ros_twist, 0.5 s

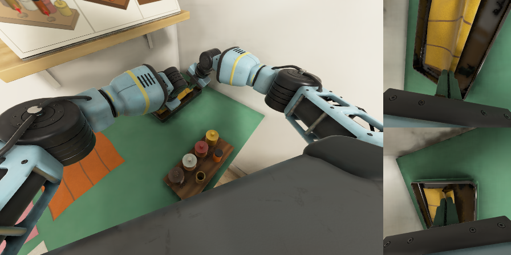R 756 -211 44, 43 27 -86, -72 -49 -50, 2. L 651 -32 48, 43 26 -87, -73 -46 -50, 2. Base. Head -19 54. Camera 196 -24 482, 55 -19 -81, -32 -95 0

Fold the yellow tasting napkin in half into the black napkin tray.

right_twist: {linear: {x: -0.020, y: -0.011, z: -0.030}, angular: {x: -0.13, y: 0.20, z: 0.00}}
right_gripper: {position: 0.003}
left_twist: {linear: {x: -0.020, y: -0.013, z: -0.033}, angular: {x: -0.12, y: 0.20, z: 0.00}}
left_gripper: {position: 0.003}
cmd_vel: {linear: {x: 0.000, y: 0.000}, angular: {z: 0.000}}
head: {pan: 0.00, tilt: 0.00}
